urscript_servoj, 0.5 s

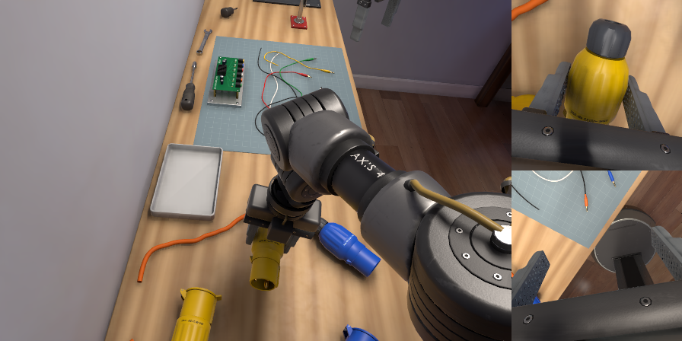R joints 120 -21 -125 72 -52 41 -172, 517 104 275, 0 0 -100, 0 -100 0, 110. L joints 7 80 -21 111 -75 -19 58, 352 555 75, 12 5 -99, -78 -61 -12, 55. Torso joints 809. Camera 147 846 631, 45 -51 -73, -68 -73 9
servoj([2.1002, -0.3697, -2.1899, 1.2492, -0.9077, 0.7104, -3.0062]) # right
rq_move(0) # right
servoj([0.1154, 1.4021, -0.3600, 1.9351, -1.3039, -0.3303, 1.0174]) # left
rq_move(128) # left
set_torso([0.809])

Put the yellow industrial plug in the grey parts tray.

servoj([2.1007, -0.3678, -2.1886, 1.2518, -0.9075, 0.7090, -3.0056]) # right
servoj([0.7142, 1.2939, -0.7875, 1.7753, -1.4668, -0.3040, 1.0654]) # left
rq_move(151) # left
